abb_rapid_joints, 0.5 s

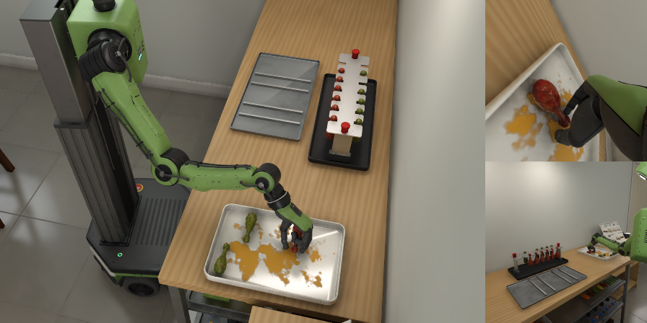R joints 34 29 68 -66 -7, 622 -496 19, -9 -46 -88, 98 -19 0, 17, tips 15 24 124, 15 69 126, 7 44 74, -10 40 66. Torso joints 699. Base. Camera 541 -1243 1200, -5 67 -74, 100 7 -1
MoveAbsJ [34.0,29.0,68.4,-66.5,-7.3], vmax, fine, tool0;
g_MoveTo 17.2;
Set_thumb [15.1,24.2,124.2];
Set_index [15.0,69.1,125.6];
Set_middle [6.7,43.7,73.9];
Set_ring [-10.0,40.2,65.8];
Set_torso [699.2];
Set_base [0.0,0.0,0.0];

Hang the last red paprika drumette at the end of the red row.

MoveAbsJ [34.0,29.1,68.3,-66.4,-7.3], vmax, fine, tool0;
g_MoveTo 5.7;
Set_thumb [15.2,31.4,124.2];
Set_index [16.0,58.9,125.8];
Set_middle [6.6,43.7,74.0];
Set_ring [-10.0,40.2,65.7];
